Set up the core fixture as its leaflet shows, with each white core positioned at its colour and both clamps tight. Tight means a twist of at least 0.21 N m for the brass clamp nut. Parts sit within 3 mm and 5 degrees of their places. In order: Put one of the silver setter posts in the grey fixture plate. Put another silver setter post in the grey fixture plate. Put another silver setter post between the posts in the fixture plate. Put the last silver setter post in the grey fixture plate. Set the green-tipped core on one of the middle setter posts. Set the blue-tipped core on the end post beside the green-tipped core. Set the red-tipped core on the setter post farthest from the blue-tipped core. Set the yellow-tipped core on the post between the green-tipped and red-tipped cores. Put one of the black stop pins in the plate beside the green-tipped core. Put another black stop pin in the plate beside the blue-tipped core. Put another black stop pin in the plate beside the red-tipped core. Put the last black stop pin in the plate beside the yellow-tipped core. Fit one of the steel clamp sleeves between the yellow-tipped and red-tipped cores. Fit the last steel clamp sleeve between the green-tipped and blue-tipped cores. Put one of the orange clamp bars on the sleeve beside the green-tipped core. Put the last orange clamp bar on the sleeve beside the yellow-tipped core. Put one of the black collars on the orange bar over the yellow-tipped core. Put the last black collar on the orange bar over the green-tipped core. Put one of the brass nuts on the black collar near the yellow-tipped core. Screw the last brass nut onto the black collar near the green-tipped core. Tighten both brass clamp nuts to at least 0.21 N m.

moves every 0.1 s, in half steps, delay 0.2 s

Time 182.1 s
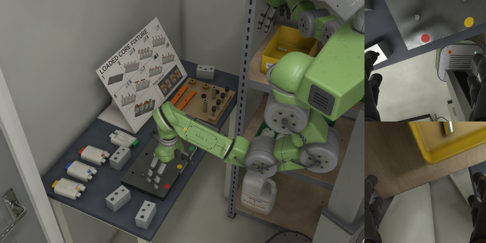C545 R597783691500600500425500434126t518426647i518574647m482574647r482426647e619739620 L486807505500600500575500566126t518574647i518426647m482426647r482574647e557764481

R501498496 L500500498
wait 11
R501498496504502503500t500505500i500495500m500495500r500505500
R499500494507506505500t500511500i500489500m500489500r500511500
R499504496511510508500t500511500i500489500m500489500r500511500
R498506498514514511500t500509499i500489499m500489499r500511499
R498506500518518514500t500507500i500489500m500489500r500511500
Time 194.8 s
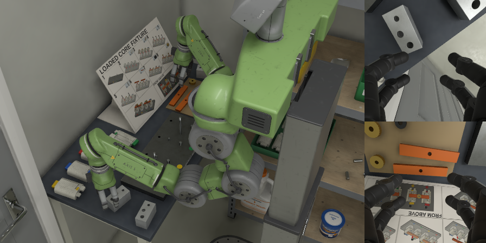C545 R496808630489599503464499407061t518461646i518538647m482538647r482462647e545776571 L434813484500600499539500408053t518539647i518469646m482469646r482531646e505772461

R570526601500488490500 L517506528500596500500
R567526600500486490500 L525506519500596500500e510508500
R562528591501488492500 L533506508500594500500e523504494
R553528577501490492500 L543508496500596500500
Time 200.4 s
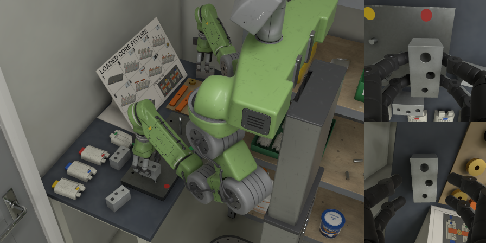C545 R522822670500600499481499402061t518461646i518538647m482538647r482462647e547769597 L466816518500600499455499411033t518524646i518475646m482475646r482525646e516767461

hold
hold
L501500496
L499504496
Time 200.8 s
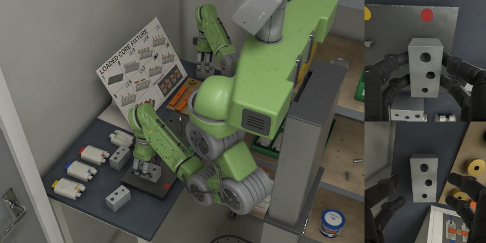C545 R522822670500600499481499402061t518461646i518538647m482538647r482462647e547769597 L466820518500600500455500411033t518524646i518475646m482475646r482525646e516769460

L499506496
L501506496
L503508496
L502506498
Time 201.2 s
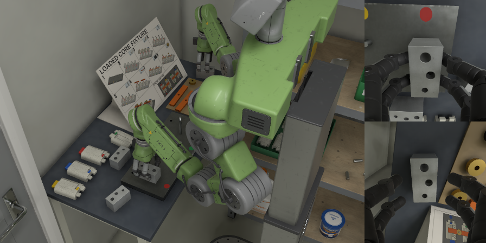C545 R522822670500600499481499402061t518461646i518538647m482538647r482462647e547769597 L466821518500600500455500411033t518524646i518475646m482475646r482525646e516769460

L500506498
L501506496
L501508496
L501508496
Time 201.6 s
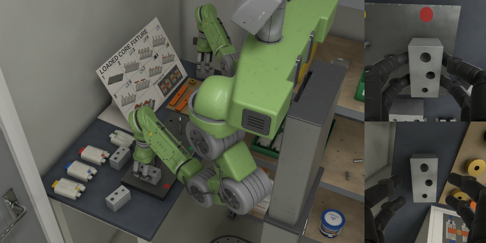C545 R522822670500600499481499402061t518461646i518538647m482538647r482462647e547769597 L466823518500600500455500411033t518524646i518475646m482475646r482525646e516770460

L501506496
L501506496
L500504498
hold
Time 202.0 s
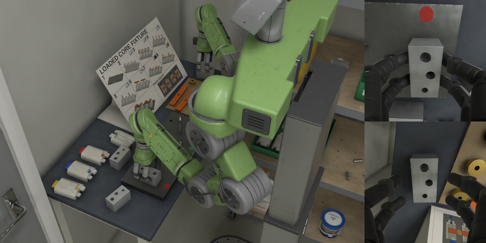C545 R522822670500600499481499402061t518461646i518538647m482538647r482462647e547769597 L466825518500600500455500411033t518524646i518475646m482475646r482525646e516771460

hold
hold
R504518499t500505500i500495500m500495500r500505500 L501502496t500487496i500519494m500519494r500482494
R509536498502502500500 Lt499500500i500501500m500501500r500499500
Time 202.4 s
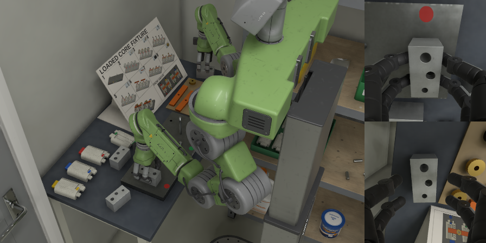C545 R522822670500600499481499402061t518461646i518538647m482538647r482462647e547769597 L466825518500600500455500411033t518524646i518475646m482475646r482525646e516771460

R509538498t500505500i500495500m500495500r500505500 Lt500501500i500499500m500499500r500501500
R504526499t500505500i500495500m500495500r500505500 L500500498t500501500i500499500m500499500r500501500
R500514498t500505500i500495500m500495500r500505500 Lt500502500i500499500m500499500r500501500
R501506496500500498500t500505500i500495500m500495500r500505500 L500496498t500502500i500498500m500498500r500502500
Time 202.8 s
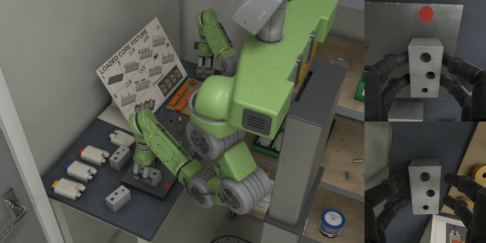C545 R523829670500600500480500402051t518466646i518534647m482534647r482466647e547771597 L466825518500600500455500411038t518526646i518473646m482473647r482527646e516771460

Rt500505500i500495500m500495500r500505500 L503480496t500509500i500491500m500491500r500509500
Rt500505500i500495500m500495500r500505500 L501458496502502500500t500511500i500489500m500489500r500511500
Rt500505500i500495500m500495500r500505500 L497432495500508500500
Rt500499500i500499500m500499500r500505500 L494418491500516500500t500504500i500496500
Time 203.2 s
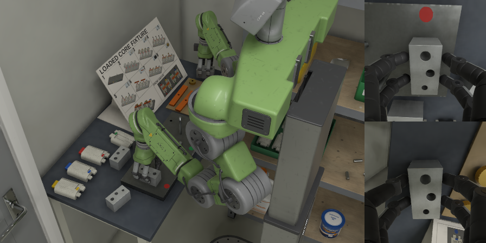C545 R523831670500600500480500402041t518472646i518529647m482529647r482471647e547771597 L466824518500600500455500411044t518530646i518470646m482470647r482530646e516771460

Rt500505499i500492498m500492498r500507498 L483434483500540500500e488482510
Rt500515495i500478493m500478493r500521493e500502502 L469464472500564500500e486504510
Rt500524491i500466486m500466486r500532486e500498502 L458494464498582500500e484520511
Rt500525490i500464484m500464484r500535484e500494502 L455512459498594500500e486518508
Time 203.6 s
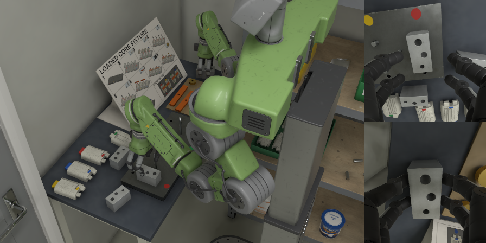C545 R523831670500600500480500402036t518474647i518527647m482527647r482474647e547772597 L463809516499600501437500422060t518538646i518462646m482461647r482538646e516765461

Re500494502 L453522459500600500500e487520504
R500492498e500494502 L453524459500600500500e485518503
R500478498 L453526457500600502500
R500456498 L455528457500598502500
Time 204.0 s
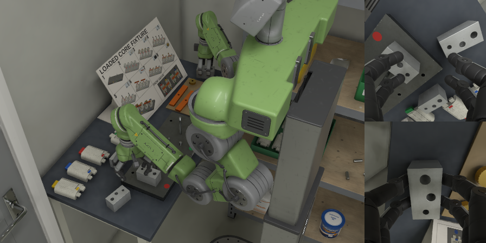C545 R523831670500600500480500402034t518476646i518525646m482525646r482476646e547771596 L455811509500600500404501471060t518538646i518462646m482461647r482538646e513769462

R500422498 L457528459500594502500
R499394496 L460530464500586502500
R494380491 L472530474500562502500
R485388481 L485530483500536502500
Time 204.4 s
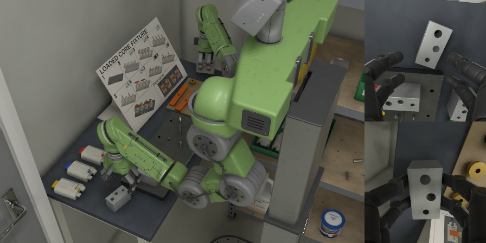C545 R523820670500600500480500402034t518476646i518525646m482525646r482475646e547769597 L444817500501600500412501547060t518538646i518462646m482461647r482538646e509775463

R463418460498504500500 L494518491500516502500
R441450436498506500500e478478467
R425478411498506500500
R420490395500506500500
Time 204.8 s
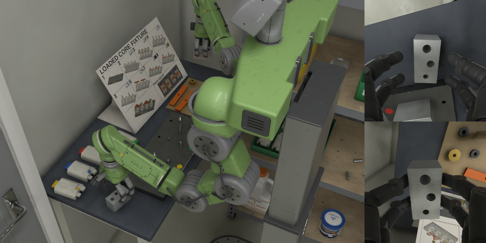C545 R519801666500600501479501402034t518476646i518525646m482525646r482475646e545761596 L441823497500600500426501567060t518538646i518462646m482461647r482538646e507780463

R424498384498508500500
R431494381498508500500
R436496378498508500500
R438498378498508502500
